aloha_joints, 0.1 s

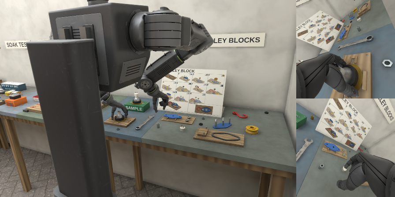R joints 85 1 -127 104 45 -81 139, 424 22 139, 0 0 -100, 95 -31 0, 25, tips 12 14 104, 13 65 105, 5 37 62, -8 34 55, -18 32 50. L joints 67 62 -124 91 -28 -2 102, 426 314 34, 0 0 -100, -79 61 0, 71, tips 13 2 105, 17 -81 105, 3 -81 105, -11 -81 102, -23 -81 89. Torso joints 921. Base. Camera -450 -509 543, 78 54 -32, 55 -83 -5
[1.169, 1.089, -2.172, 1.587, -0.485, -0.039, 1.778, 0.88, 0.013, 0.002, 0.105, 0.017, -0.081, 0.105, 0.003, -0.081, 0.105, -0.011, -0.081, 0.102, -0.023, -0.081, 0.089, 1.490, 0.021, -2.221, 1.809, 0.787, -1.416, 2.421, 0.31, 0.012, 0.014, 0.104, 0.013, 0.065, 0.105, 0.005, 0.037, 0.062, -0.008, 0.034, 0.055, -0.018, 0.032, 0.050, 0.921, 0.000, 0.000, 0.000]

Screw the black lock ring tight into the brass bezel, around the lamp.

[1.177, 1.089, -2.223, 1.716, -0.240, -0.404, 1.852, 0.88, 0.012, 0.002, 0.105, 0.017, -0.081, 0.105, 0.003, -0.081, 0.105, -0.011, -0.082, 0.102, -0.023, -0.081, 0.090, 1.488, 0.019, -2.222, 1.807, 0.786, -1.416, 2.422, 0.31, 0.012, 0.014, 0.105, 0.013, 0.065, 0.105, 0.005, 0.037, 0.062, -0.008, 0.033, 0.055, -0.018, 0.032, 0.049, 0.922, 0.000, 0.000, 0.000]
